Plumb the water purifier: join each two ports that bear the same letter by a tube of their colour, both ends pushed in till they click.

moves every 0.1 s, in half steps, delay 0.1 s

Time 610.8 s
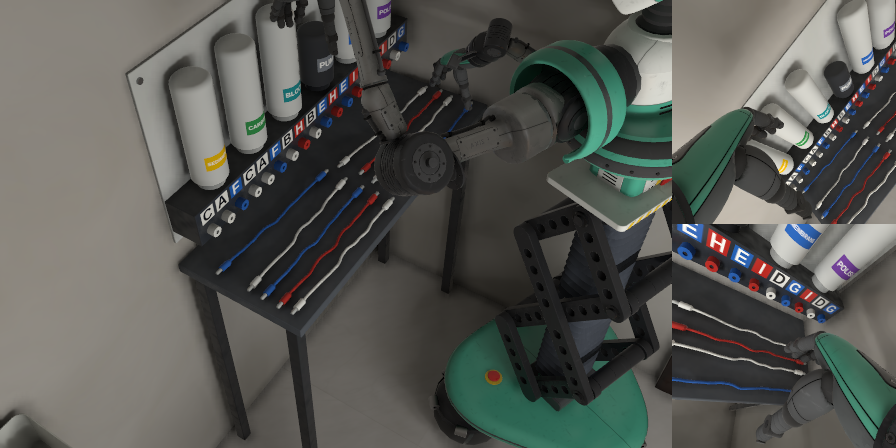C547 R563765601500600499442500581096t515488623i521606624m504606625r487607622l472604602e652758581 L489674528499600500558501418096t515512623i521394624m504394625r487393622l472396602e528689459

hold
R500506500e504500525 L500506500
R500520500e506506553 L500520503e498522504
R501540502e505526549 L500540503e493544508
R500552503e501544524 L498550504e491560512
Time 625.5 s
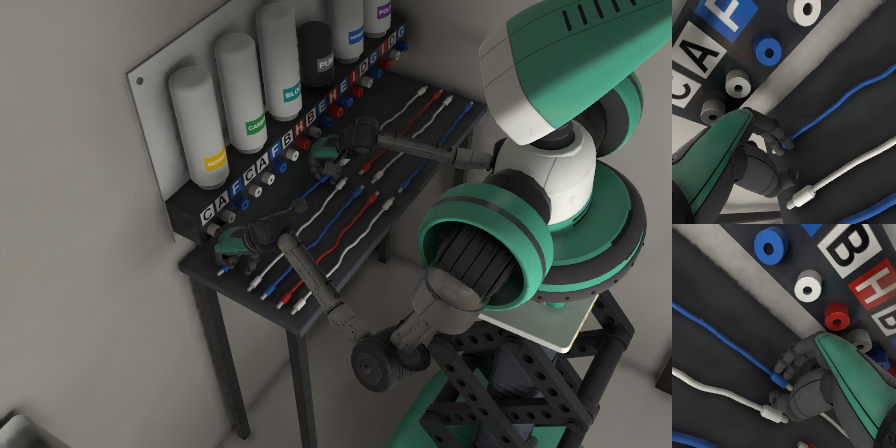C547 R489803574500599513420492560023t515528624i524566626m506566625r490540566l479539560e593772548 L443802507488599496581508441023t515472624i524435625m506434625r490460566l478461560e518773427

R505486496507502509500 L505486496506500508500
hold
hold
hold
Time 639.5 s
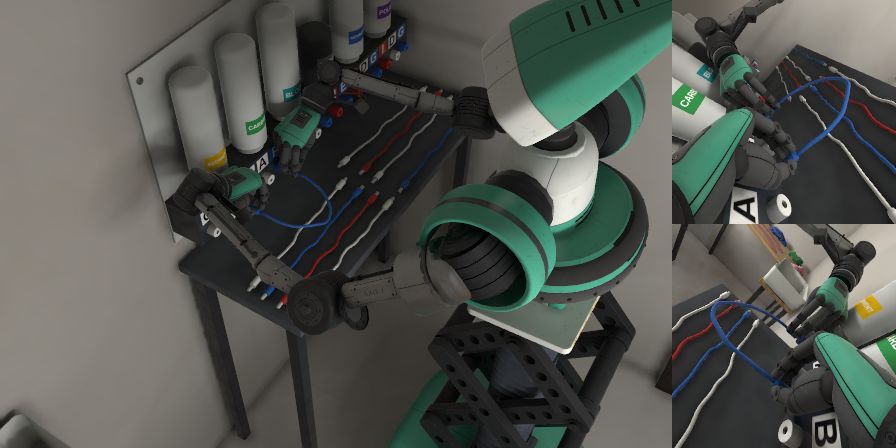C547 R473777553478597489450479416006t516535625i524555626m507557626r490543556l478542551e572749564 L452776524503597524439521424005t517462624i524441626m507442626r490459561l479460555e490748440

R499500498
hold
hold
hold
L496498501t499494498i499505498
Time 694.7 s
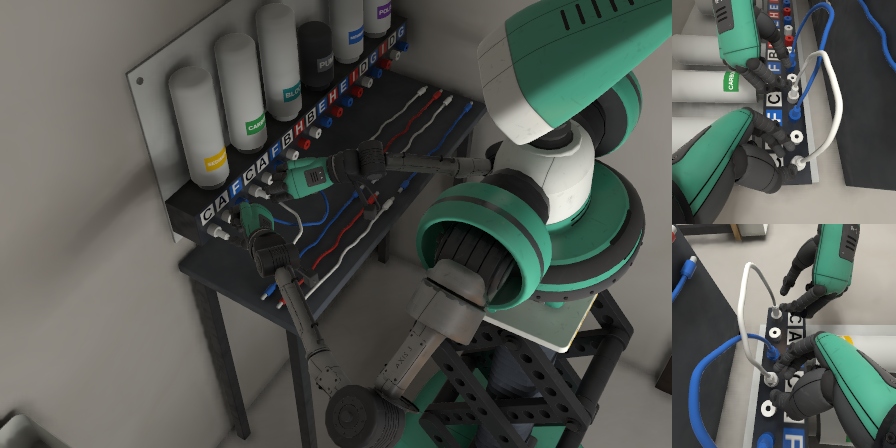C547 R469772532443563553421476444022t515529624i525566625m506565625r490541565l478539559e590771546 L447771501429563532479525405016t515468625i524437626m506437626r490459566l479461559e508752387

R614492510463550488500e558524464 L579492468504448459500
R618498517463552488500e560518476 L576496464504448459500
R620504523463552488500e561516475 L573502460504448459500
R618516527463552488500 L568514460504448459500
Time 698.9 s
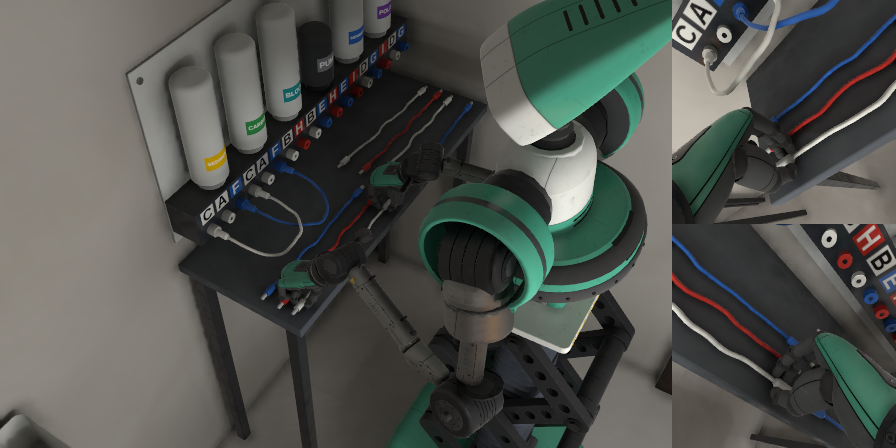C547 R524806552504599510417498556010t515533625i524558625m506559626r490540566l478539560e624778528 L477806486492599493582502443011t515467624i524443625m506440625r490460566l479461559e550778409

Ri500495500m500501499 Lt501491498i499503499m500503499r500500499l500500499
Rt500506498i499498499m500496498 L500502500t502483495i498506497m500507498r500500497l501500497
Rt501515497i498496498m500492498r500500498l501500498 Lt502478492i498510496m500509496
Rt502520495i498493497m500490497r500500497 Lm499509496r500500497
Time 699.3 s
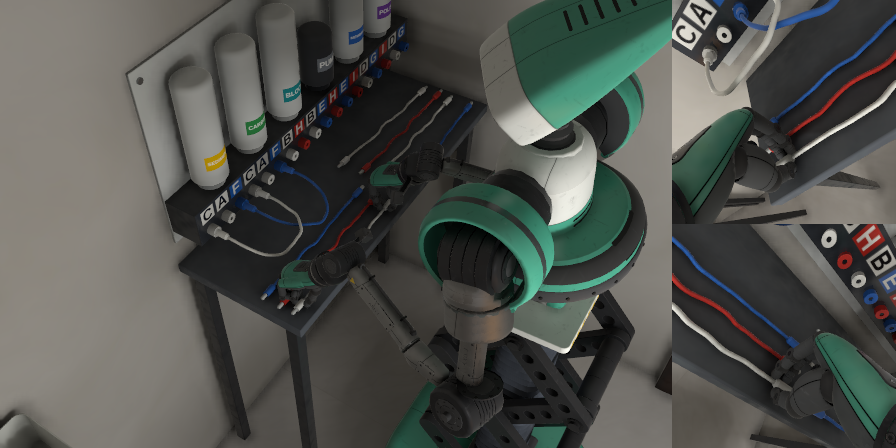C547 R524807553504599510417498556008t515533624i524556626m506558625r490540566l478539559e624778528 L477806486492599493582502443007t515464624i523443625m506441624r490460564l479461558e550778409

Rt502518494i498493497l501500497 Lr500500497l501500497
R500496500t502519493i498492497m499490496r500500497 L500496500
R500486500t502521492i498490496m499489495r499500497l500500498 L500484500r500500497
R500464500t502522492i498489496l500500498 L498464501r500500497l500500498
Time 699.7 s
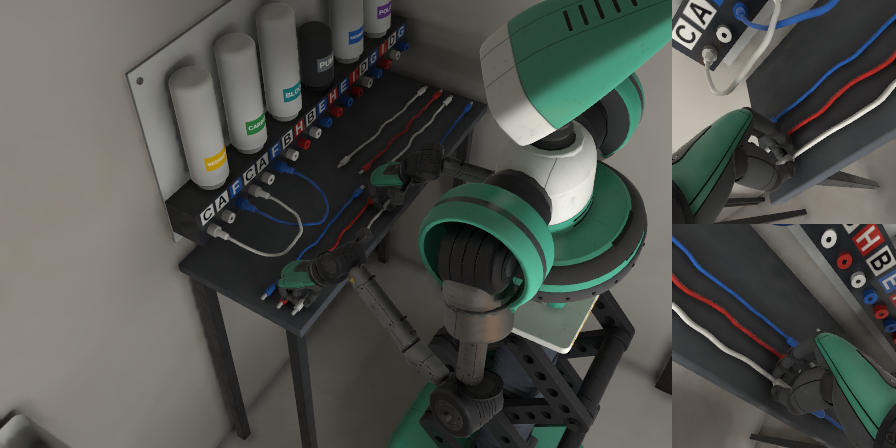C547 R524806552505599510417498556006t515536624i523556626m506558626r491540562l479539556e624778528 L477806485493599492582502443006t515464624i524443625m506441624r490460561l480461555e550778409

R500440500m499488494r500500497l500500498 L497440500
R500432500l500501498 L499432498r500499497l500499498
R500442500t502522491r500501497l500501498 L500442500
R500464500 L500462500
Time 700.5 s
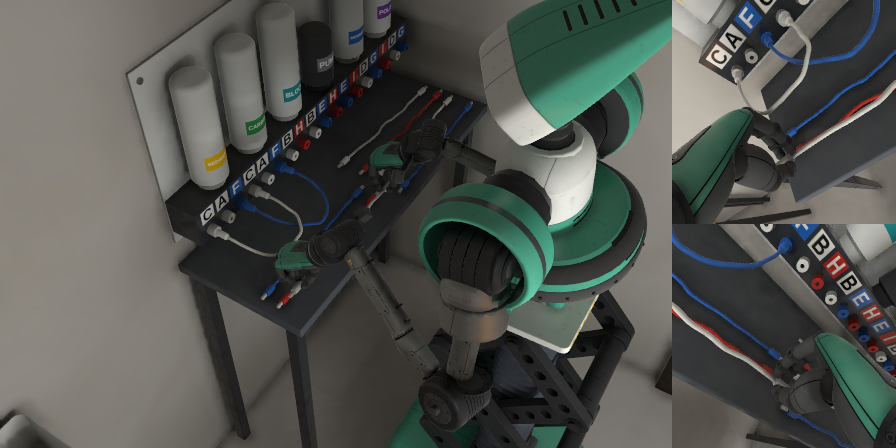C547 R523792553504599510417498556006t515537624i524557626m506558626r490542556l478541552e619779530 L476791485492599493582502443006t515464624i524443625m506441624r490458557l479459551e546778412

R509488493498488501500r499502499l500501499 L509488495502512499500r500498499l500499500
R516474488500474503500 L518472491503524500500
R518452484499458506500 L523450490506540501500
R510434484501446507500 L522434496507552502500
R496424488499440508500 L512424509510560503500
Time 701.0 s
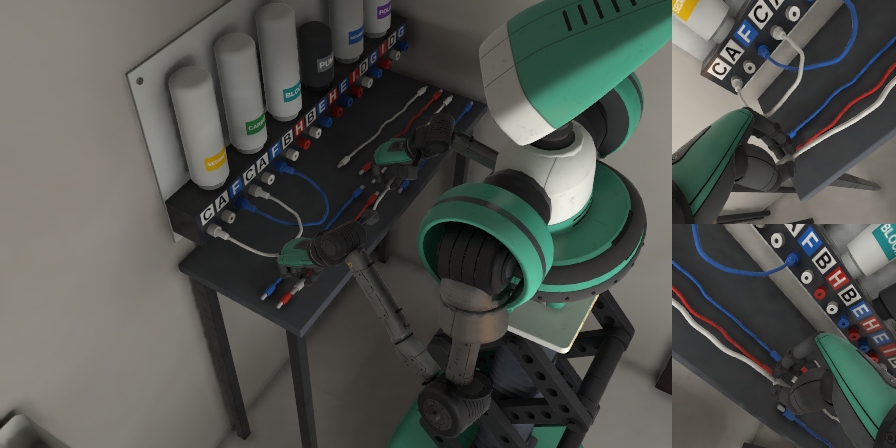C547 R526787551501600510410497543006t515537624i524557626m506558626r489543555l478542551e622778533 L479786484491600496573503432006t515464624i524443625m506441624r490457556l478458551e544777408

R477424493499438508500 L499426521510562503500
R455436497498438507500 L477436533508562501500
R433450499498438507500 L460450539508560501500
R412472495498438507500 L442470540508560501500e416480538
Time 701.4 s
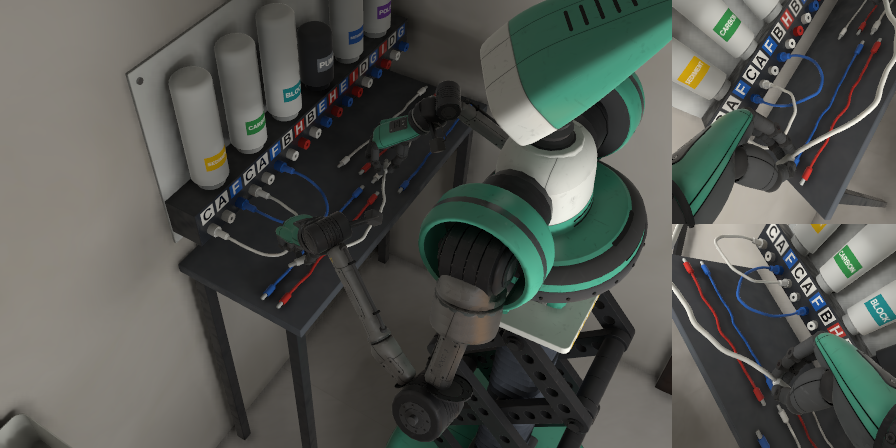C547 R522772549491599508400491501006t515537624i524557626m506558626r489543555l478542551e617775544 L480772488489599505538509408006t515464624i524443625m506441624r490457556l478458551e531775407

R395488486499438508500 L432488536510560503500e423476538
R384498479497438510500 L423498532510560503500e424470539
R379500472497438510500 L421500532510560503500e421462544
R378500471497440510500 L427500540510560503500e422456556
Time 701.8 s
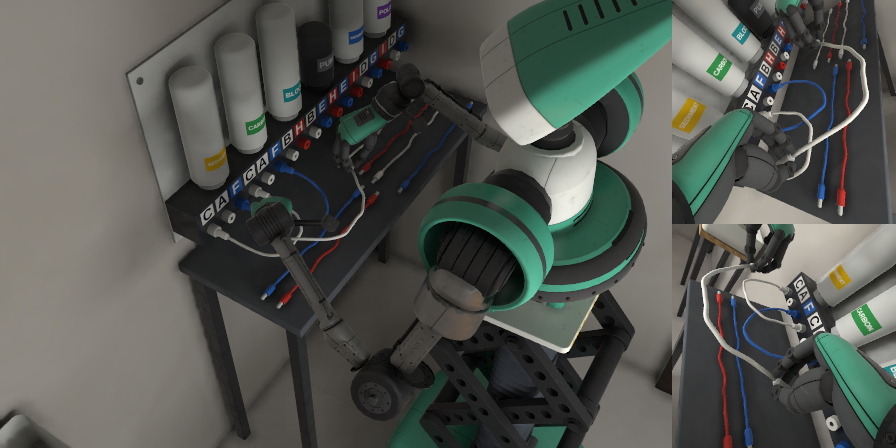C547 R502769546484599502410486459006t515537624i524557626m506558626r489543555l478542551e599771553 L467768496492599514498514401006t515464624i524443625m506441624r490457556l478458551e514770414

R382504473499440508500e393444515 L434504549510560503500
R396520480499442508500e407436524 L449518555510556503500
R416534490499448508500e426434525 L460532556507550502500
R443540499498464507500e452450520 L477540546504534502500
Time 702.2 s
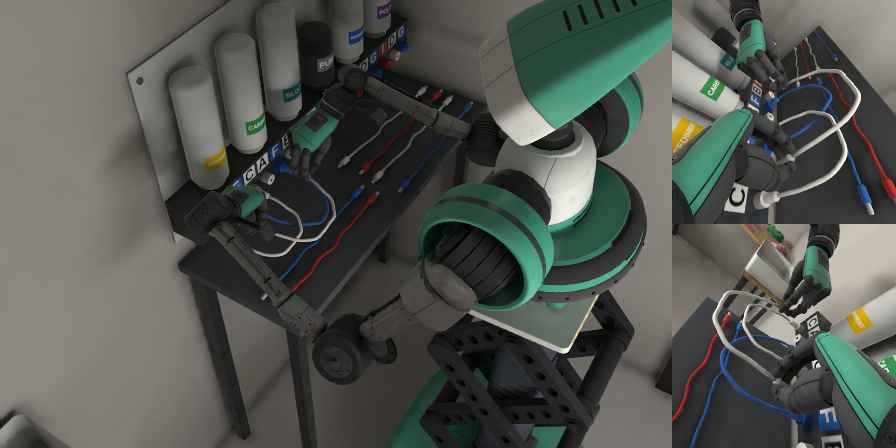C547 R478770541480598494435482426006t515537624i524557626m506558626r489543555l478542551e577759557 L453769505499597523458520412006t515464624i524443625m506441624r490457556l478458551e500760427

R465534504499482506500e474466513 L485532530502518503500
R485524504e491486507 L493522511501508502500
R496510498 L498506501501502502500
R502504499500500500500 L502502499
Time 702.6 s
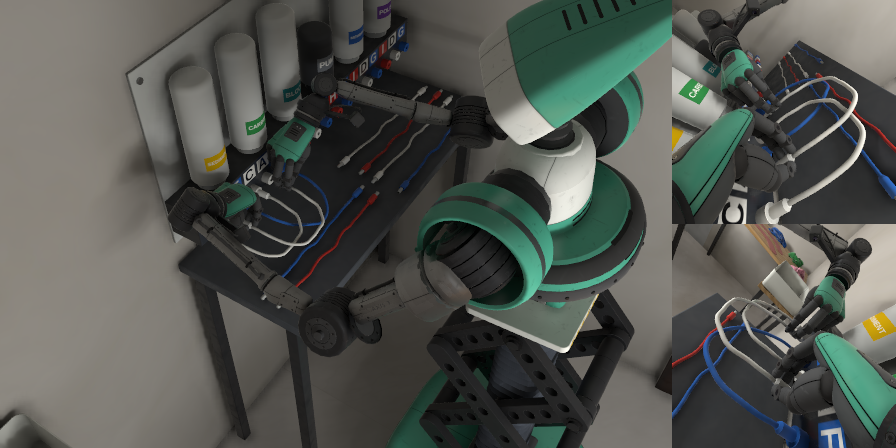C547 R470776541478597489450479416005t515537624i524557626m506558626r489543555l478542551e570752560 L450776512502597524443521421006t515464624i524443625m506441624r490457556l478458551e495755435

hold
hold
hold
R497502502 L496500501
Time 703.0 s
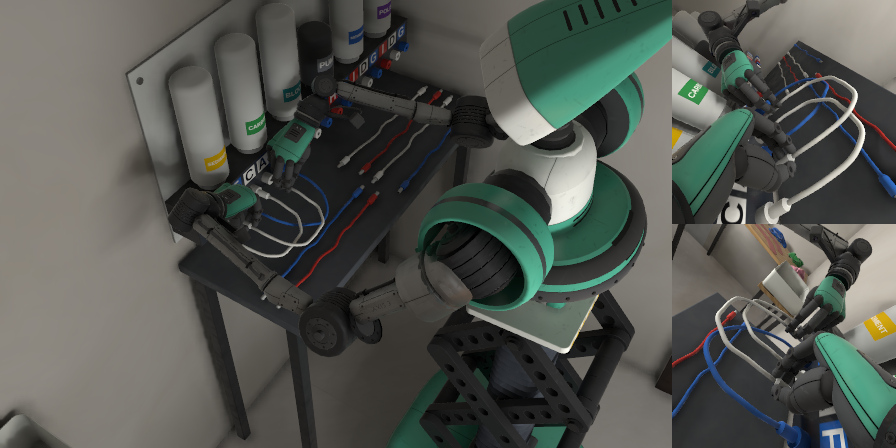C547 R470777541478597489450479416005t515537624i524557626m506558626r489543555l478542551e570752560 L450776512502597525443521421006t515464624i524443625m506441624r490457556l478458551e496755435

R494502505499498498500 L492502503497500500500
R492502506 L489502506
R491500507 L489500506
R489500506 L489498506
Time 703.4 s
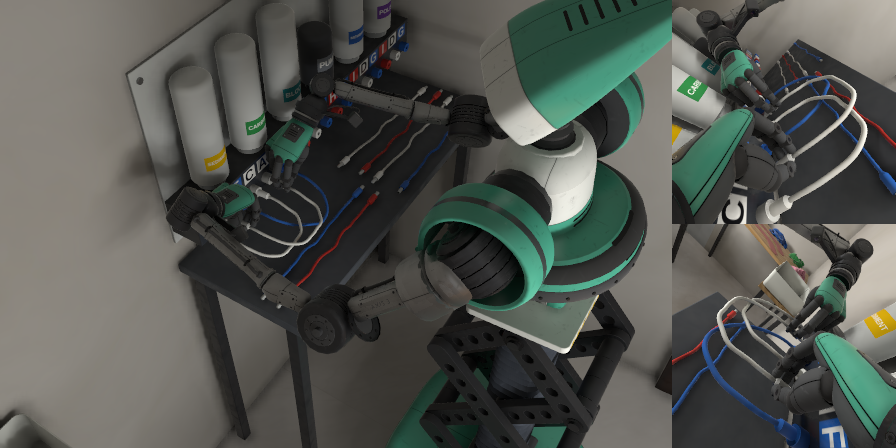C547 R469777542479597488450479416005t515537624i524557626m506558626r489543555l478542551e569751560 L448776513502597523443520420006t515464624i524443625m506441624r490457556l478458551e495754436

R491498505 L492498506
hold
R497498502 L497500502
hold
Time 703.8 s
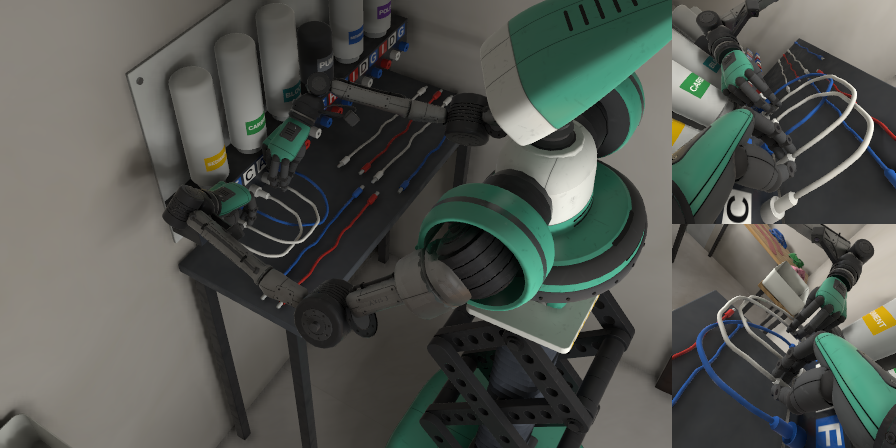C547 R468777542479597488450479416005t516537624i524557626m506558626r489543555l478542551e567749559 L447776514502597523443520420006t515464624i524443625m506441624r490457556l478458551e494753438

hold
hold
R498500507 L496500501
R497500510 L494500502
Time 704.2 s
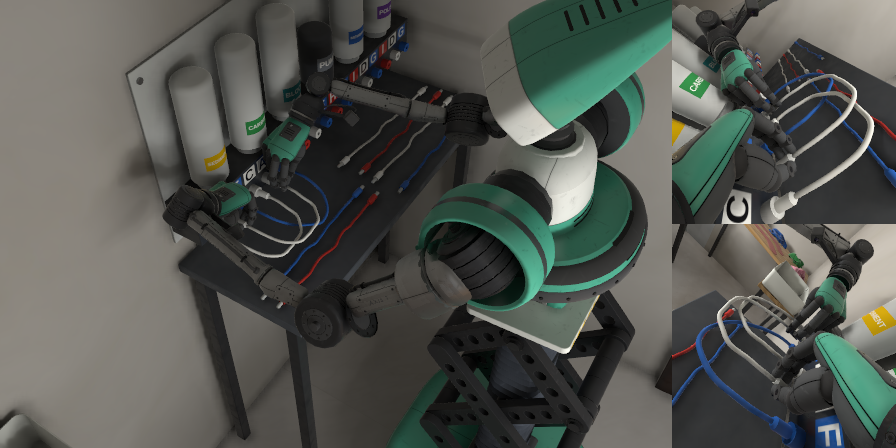C547 R467777542479597488450479416005t516537624i524557626m506558626r489543555l478542551e567749559 L447776514502597523443520420006t515464624i524443625m506441624r490457556l478458551e494753438

R496500511 L491500505
R491500512 L489502506
R490502513 L487502505
R490502513 L487502505
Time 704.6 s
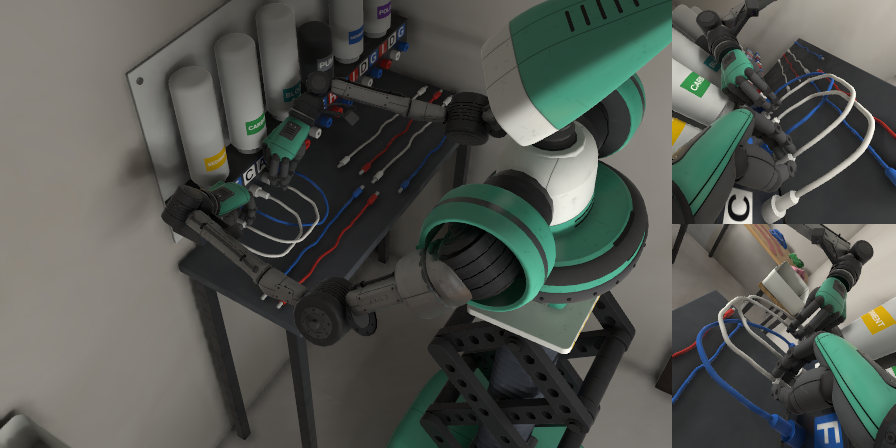C547 R467777543479597488451479416006t516537624i524557626m506558626r489543555l478542551e567749559 L446776514502597523443520421006t516463624i524443625m506441624r490457556l478458551e493752438

R489502511 L486502508
R489502509 L492502509
R492500509 L492500506
L491502505
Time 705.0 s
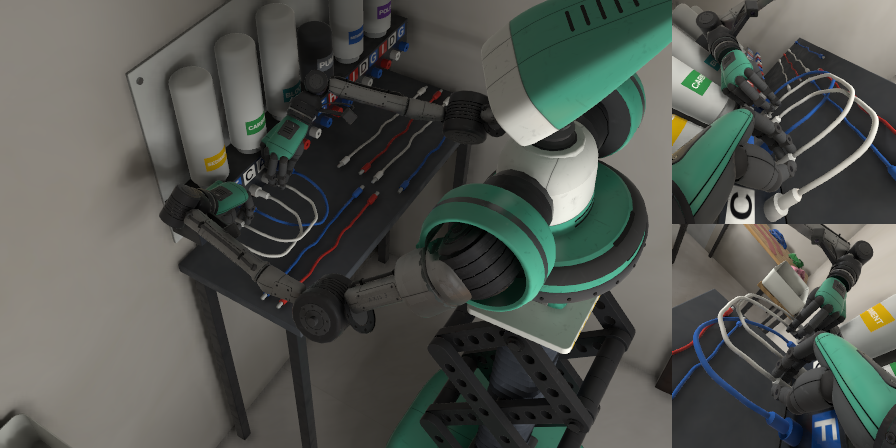C547 R466777544479597488451479416006t516537624i524557626m506559626r489543555l478542551e566748559 L446776514502597524443520421006t516463624i524443625m506441624r490457556l478458551e493751439

R497502505 L494502502
R498502501 L498502501
R500502500 L501502502
hold
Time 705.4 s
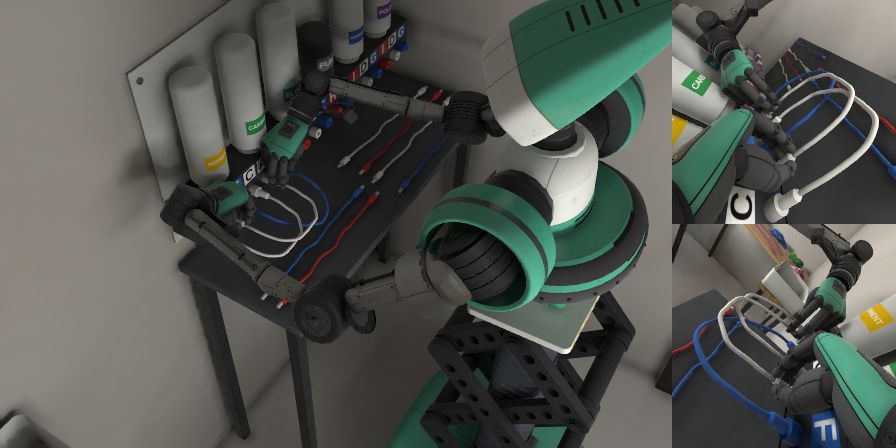C547 R467777544479597488451479416006t515537624i524557626m506559626r489543555l478542551e566748559 L446776515502597524443520420006t516463624i524443625m506441624r490457556l478458551e493751439

L498500501
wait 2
R497500502t502519493i498490496m499488495r500499501l501499501 Lt501483493i498509496m500508497r500501501
Rt501509497i499497498m500495497r500498504 L497500502t500492497i499503498m500503499r500501502l501502502
R497500502t500497499i500504499m500502498r500498507l501497505 Lt500503500i500496499m501497500r500501505l500501504
R497500502501502502500t500493500i500506500m500505499r500498508l501498508 L497500502501498502500t499507501i500494500m501495501r500502506l500502505
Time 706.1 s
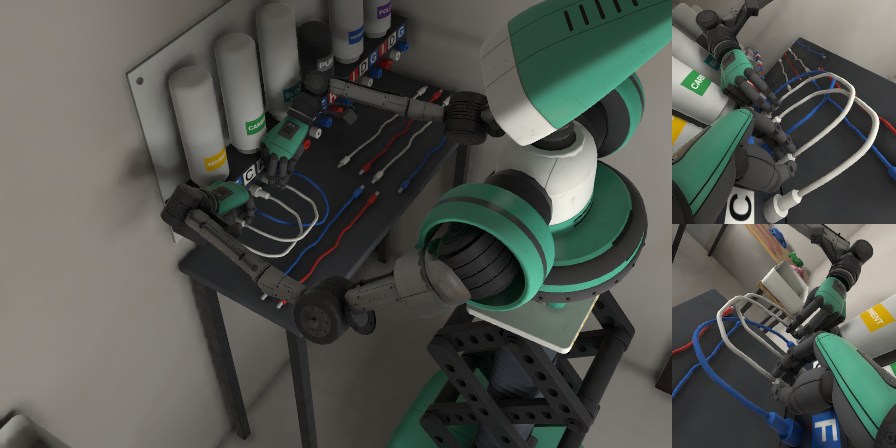C547 R466777543479597488450479416006t515537624i524557626m506559626r490542557l478541551e566748559 L446776515502597524443520420007t516464624i524442625m506441625r490458557l478459551e493752439

R500500500507506509500t499493500i500506500m500505499r500499503 L500500500505494509500t499507501i500494501m500495501r500501504l500501505
R505502496516512518500r500500502l500500504 L506500498510488520500m500497501
R509502493526520530500m500501500r500500502l500500502 L512500496519480534500t500501500i499499500m500499500r500500502l500500504
R515502486532526541500 L518500491526474546500r500500502
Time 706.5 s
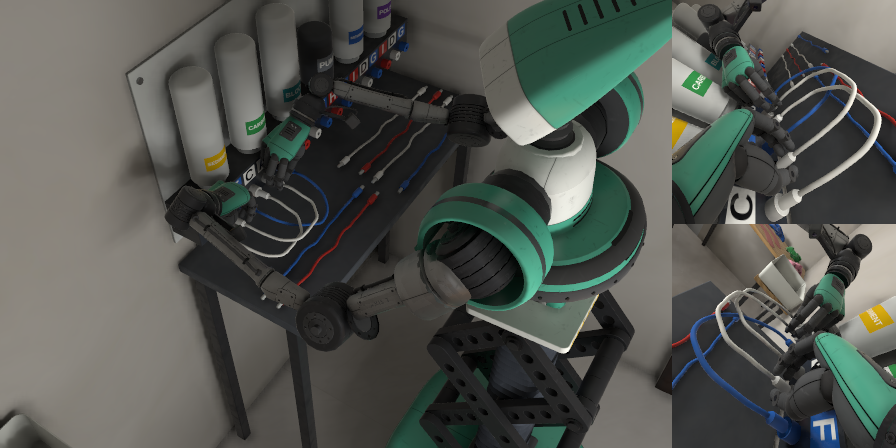C547 R466777544473596495448480417019t515530624i524564625m506564625r490540563l479539559e570752560 L445777515494596527445520419019t515470624i524436626m506436625r490459562l479461557e495755436

R516504482536528546500t500501500 L520502490528472552500r500500502
R515504483537530547500i500499500r500500501 L520502490529470553500r500500502
R512506483537530547500 L518506494529470553500
R510508484536528546500 L516508495528472552500r500501501e606548460
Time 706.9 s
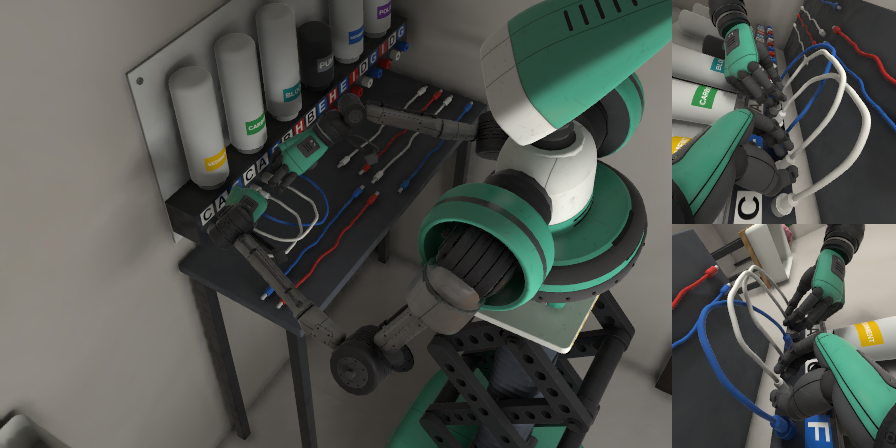C547 R468778542448582524438483424019t515530624i524564625m506564625r490540566l479539560e586763559 L447776514457582539455518413019t515470624i523436625m506436625r490459565l479461560e511768422

R509508488531524537500 L513506497522476544500
R507506492524518527500 L508504497517482532500
R503502498515510516500 L504500499509490518500
R500502500
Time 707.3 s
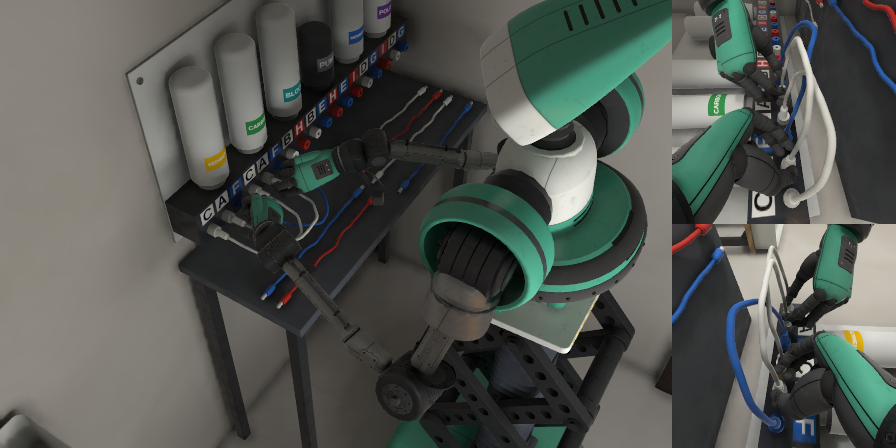C547 R469778541435559548431480431018t515530624i524563625m506564625r490540566l479539560e596772549 L449777513429558540464520409019t515470624i523436625m506436625r490460566l479461560e529776415

hold
L500502500
hold
hold
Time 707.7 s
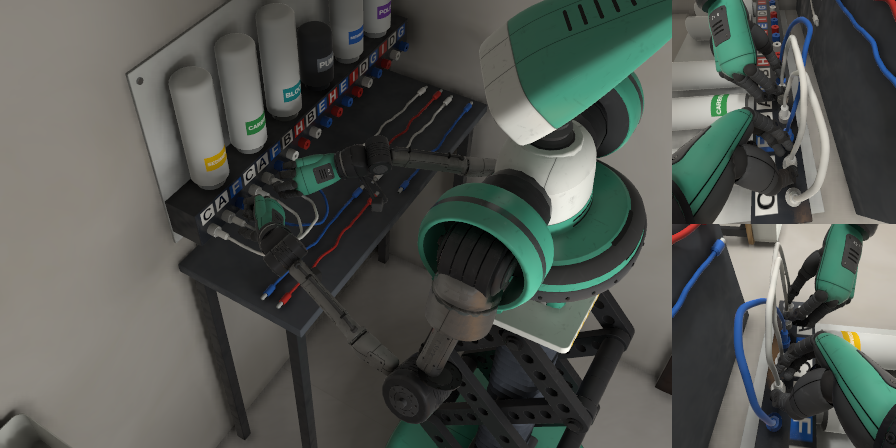C547 R469778541434555551430480431018t515530624i524563625m506564625r490540566l479539560e597773547 L449777513427555540465520408019t515470624i523436625m506436625r490460566l479461560e530776415

R500498500t500502500i500497500m500498500 Lt500497500i500502500m500503500
R500496500497500500500t500504500i500495500m500496500 L501502502500502500500t500495500i500504500m500505500
Ri500495500m500496500 Li500504500m500505500
Rt500504500i500495500m500495500 L501500502t500496500i500505500m500505500
Rt500504500i500495500m500495500 Lt500496500i500505500m500505500
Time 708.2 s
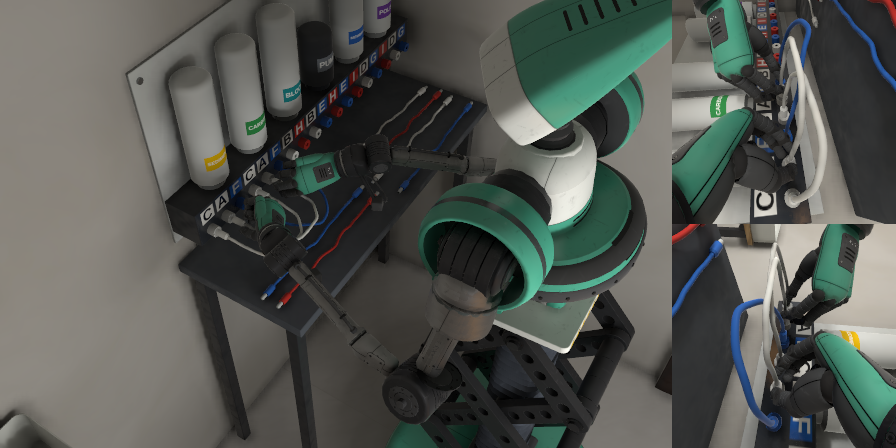C547 R469777541434556550430479432011t515533624i524559625m506561625r490540566l479539560e597773547 L449777513427555541464520409011t515466624i523440625m506440625r490460566l479461560e530776415

Ri500495500m500495500 Lt500496500i500505500m500505500
Rt500504500i500494500m500495500 Lt500496500i500505500m500503500
Rt500504500i499494500m500500499 Lt500495500i500505500m500500499
Rt500505500i499494499m500501500 Lt500494500i500505500
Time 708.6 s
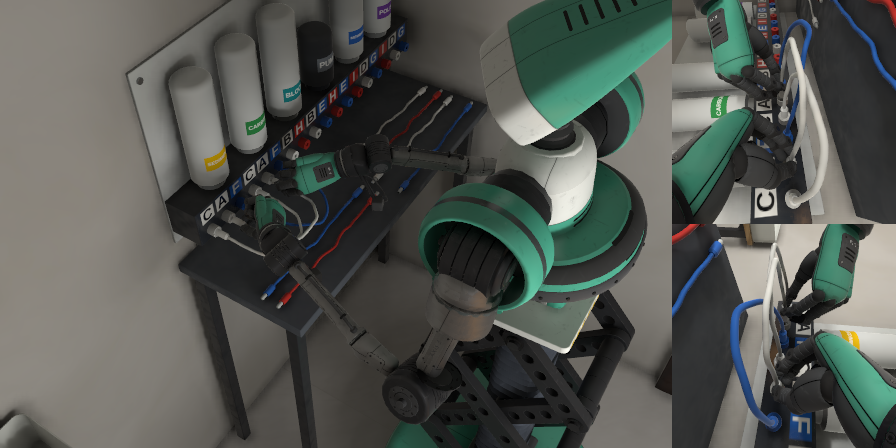C547 R469777541434556550430479432004t515536625i524553626m506556626r490540566l479539560e597773547 L450777513427555541464520409004t515464625i523445626m507443626r490460566l479461560e530776415

Rt500507499i499494498 Lt499492499i500506499
R497500505t501512496i498492497m500495498l500500499 L494500502t499494499i500505499m500501500
R490502510t503533485i494483493m499485493r500500498l500500498 L487500503t501474490i497512495m499510496r500500499l500500498
R484502518t507549469i491475486m498477486r500500497l501500497 L478500507t504456475i493522489m498519489r500500497
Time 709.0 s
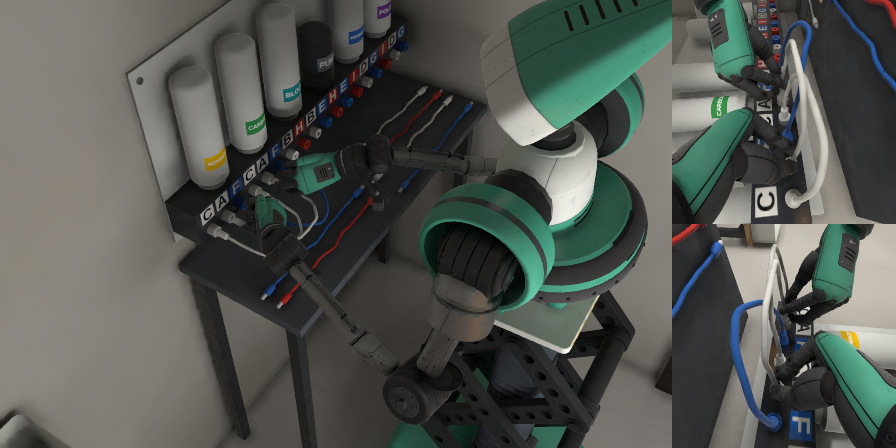C547 R469777540434556550430479432002t515536626i525550626m506556625r490540566l479539560e597773547 L450777513427555541464520409003t516464626i525447626m507443625r490460566l479461560e530776415

R476504524t506548470i491477488m498480488 L471502512t506447465i491527485m498522486l501500497
R469504529501500502500t504543476i490480490m499493496r500500497l501500497 L465502517t505451468i491526486m499513492r500500497
R466504534t503537480i492480490m500502503r500500497 L461504518t504455473i492524488m500502500r500500497l501499498
R469506535t503533484i493482491m501505504l500500498 L458504515t503459478i492523490m500496505r500500497l500500498
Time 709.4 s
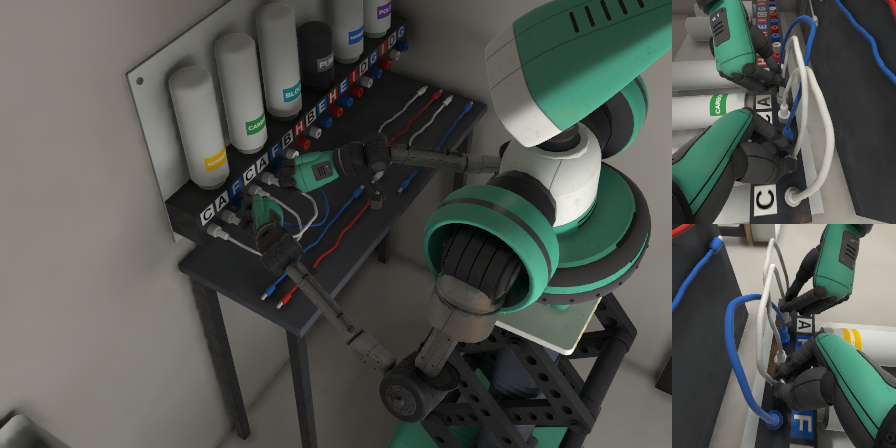C547 R468777542434556550430479432000t517539625i525550626m505537615r490540563l479539557e595772549 L448777513428556541464520409000t518461626i526446626m505465613r490460563l479461557e528775416

R473506537t501529488i494484493m500504504r500501498l500501498 L457506513t501464483i493520492m500494505l500500498
R468508530t500523491i494486494m501505504l500501499 L465510517t500469487i494518493m500494505r500499498l500500498
R464506526t500516494i496487495m501506504 L470510523t499476490i494516494m500493504l500499499
R470502521t501513495i499487495m501507504r500501501l500500501 L479510519t497482494i493514495m501494504r499499500
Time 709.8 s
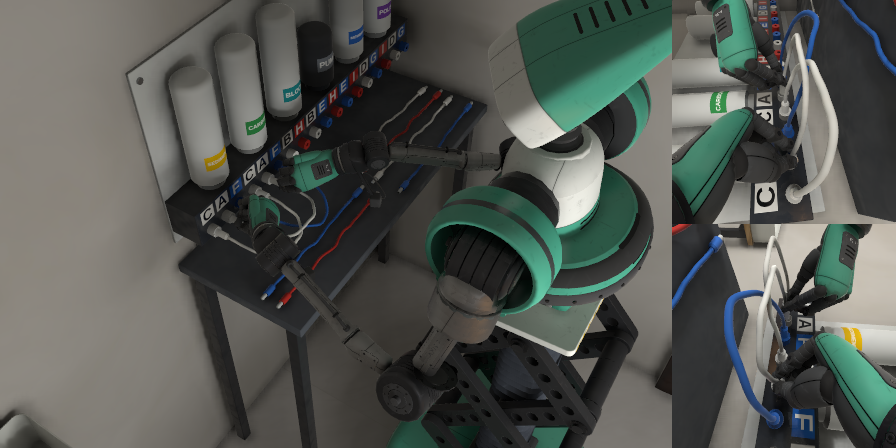C547 R468778542434557549431479431000t515542624i522553626m505540618r490541560l479540554e595771550 L447776513428556541464520409000t519458625i528445627m505459619r490460560l479460554e526775416

R481502515t500509497i498491497m501509505 L490508510t495488496i492511496m501494503r499499501l500500501e511504504
R485504514r500500502l500500502 L487506510t497489497i494511497m501495503r500500502l500501502
Rt499510497 Lr500500503
Rr500499502 Ll501500502
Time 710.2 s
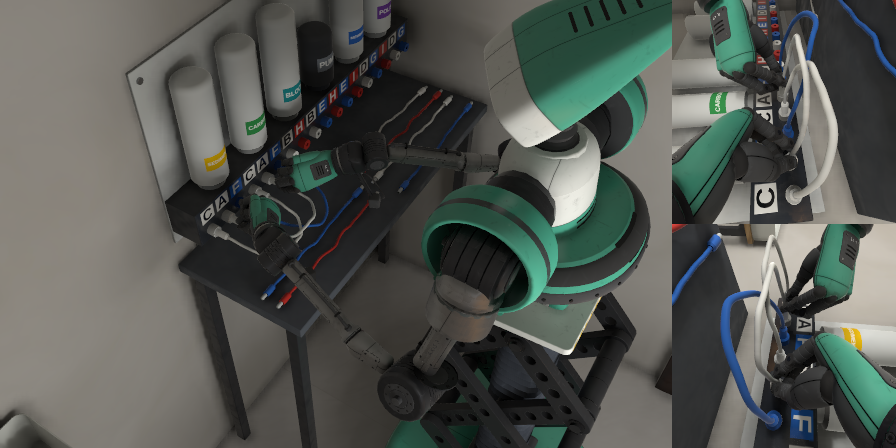C547 R468777542434556550430479431000t516539625i526551626m506547622r490541561l478540555e595772549 L447776513428556541464520409000t518458625i527445627m506452623r490459560l478460555e527776417

hold
Rl501499501
R487500515t499508498i497494498m500503502 L487500510t499491497i497509497m500497501r500500501l500500501
R493494511t499501499i499501500m500509503r500500501l500500501 L494494505t498500499i498501499m500491502r500500502
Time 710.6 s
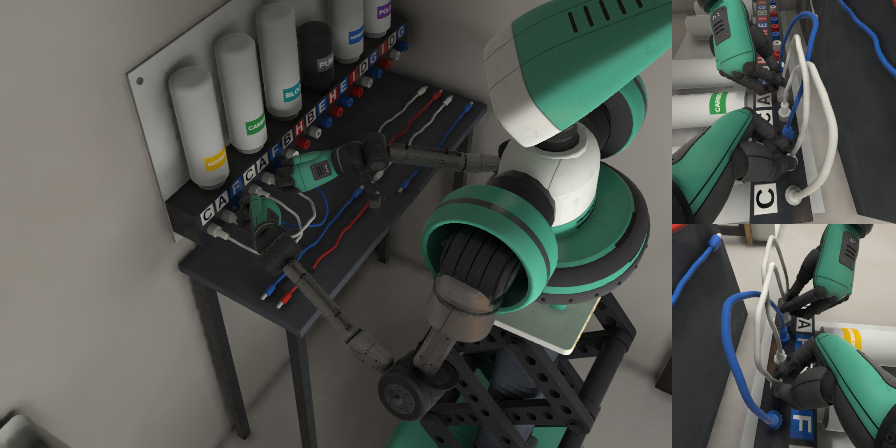C547 R468777542434556550430479431000t516539625i525552626m506548622r490540563l479540557e595772549 L447776513428556541464520409000t517459626i526445627m506452623r490459563l479460557e527776417

R504482505t499492500i500511501m500515503r500500502l500500502 L504482499500498500500t498510499i498493499m500485502l500500502
R518470501500502500500t499489500i499514500m500516502r500500502 L517470492502496499500t498513499i499488500m500485502r500500502
R539464508493510498500t500489499i500514498m500511500r500500502e523510487 L537464492502490493500t499513499i498489498m500489501
R563470522483520495500t500494500i499512498m500505500l500500501e536516477 L559470497502478483500t500507500i499494499m500496500r500501501l500501501
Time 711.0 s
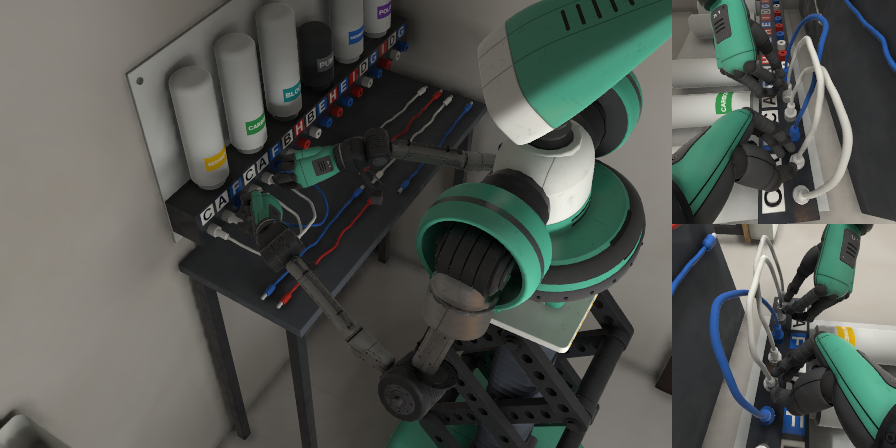C547 R470774543435557551429479432016t515531625i524561628m506563625r490540565l479539559e597772549 L449773513427556540466521408017t515468625i524437627m506436625r490459565l479460559e529776416

R580476544475532491500i499504499 L569476507505464473500t500502500i499499499e561518536
R588482563470538491500i499499500 L572480515505456468500i500501500e553514535
R590490572467542487500 L572488517504452466500e546510535
R590498577467542487500 L573496519504452464500e547508544
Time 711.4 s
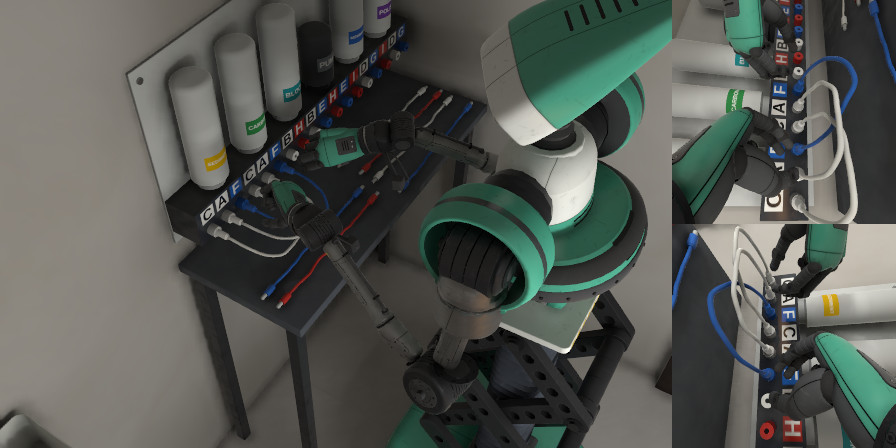C547 R486770552449569552416473453024t515527625i523567626m506566625r490540566l479539559e605775544 L463769513431568524494527404023t515472625i523434625m506434625r490460566l478461560e539779421

R592504575466544486500 L574502516504450464500e542504544
R593506577465544487500 L574504516504450464500e525500539
R592508575465544487500 L572506515504450464500e508500537
R592510575466544486500 L571508516506450462500e496498536
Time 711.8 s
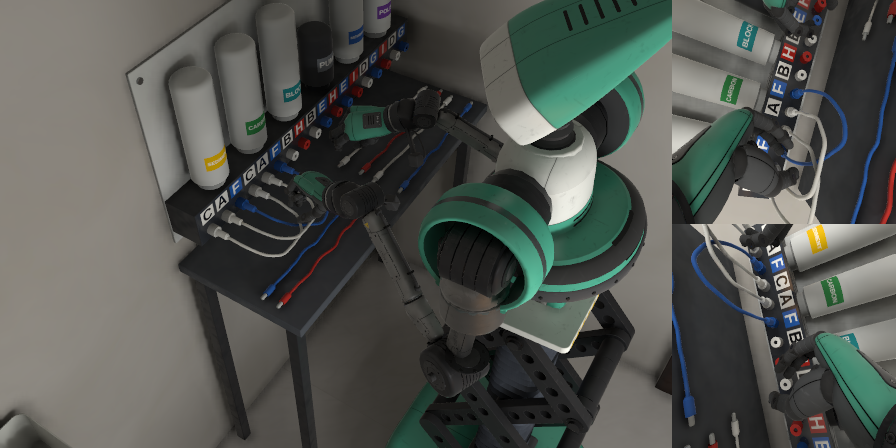C547 R506771567471584545404474486024t515527625i523566625m506566625r490540566l479539559e614777541 L479770516446584505533527410023t515472625i523434625m506434625r490460566l478461560e547780429

R592510578466546486500 L569508517506448462500e485496540
R593508580466546486500 L569508517506448462500e478494543
R593510580465544487500 L571510516503450462500e475492545
R592510578465542487500 L571510513503452462500e475490545
